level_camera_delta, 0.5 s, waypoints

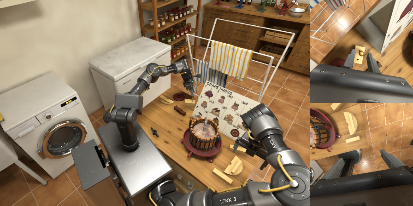R 364 724 401, 0 100 0, 70 0 -71, 110. L 245 902 1075, 33 94 -7, -21 0 -98, 34. Base. Camera 1825, -4 68 73, 100 6 0

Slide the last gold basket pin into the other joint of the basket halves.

L499519499500499500500 B500500500
